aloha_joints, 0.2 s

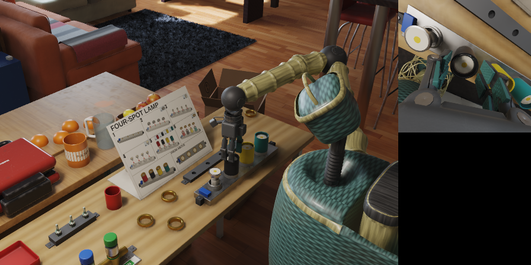R joints 128 50 74 132 -64 -85 64, 501 -141 129, 0 0 -100, 22 -97 0, 58. Torso joints 492. Base. Camera -327 1011 1120, 55 -64 -54, -76 -65 -1
[2.226, 0.880, 1.283, 2.306, -1.115, -1.479, 1.117, 0.52, 0.492, 0.000, 0.000, 0.000]

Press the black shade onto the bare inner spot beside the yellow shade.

[2.229, 0.880, 1.284, 2.307, -1.114, -1.480, 1.118, 0.60, 0.493, 0.000, 0.000, 0.000]
